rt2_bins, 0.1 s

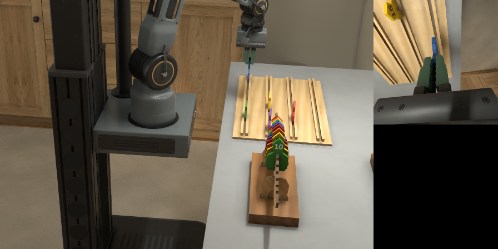R 351 245 155, 0 1 -100, -100 3 0, 6. Base. Camera 299 -1675 888, -7 89 -46, 100 9 2

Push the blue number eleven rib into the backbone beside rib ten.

0 129 115 138 128 128 135 254 128 128 128
